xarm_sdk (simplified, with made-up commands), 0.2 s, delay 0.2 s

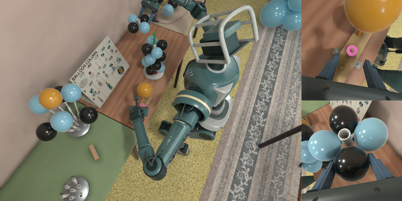R 558 -259 308, 17 58 -80, 96 -29 0, 70. L 334 221 75, 21 -56 -80, -94 -34 0, 54. Base. Camera 54 639 1144, 21 -41 -89, -89 -46 0
right.set_servo_cartesian([557.5, -259.0, 307.8, -179.9, -36.8, 73.4])
right.set_gripper_position(543)
left.set_servo_cartesian([333.5, 221.5, 74.5, -179.8, -36.8, -70.1])
left.set_gripper_position(414)
base.move(0.0, 0.0, 0.0)

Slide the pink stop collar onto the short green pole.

right.set_servo_cartesian([490.7, -246.4, 387.6, -180.0, -37.1, 81.2])
right.set_gripper_position(527)
base.move(-0.1, 0.0, 0.0)
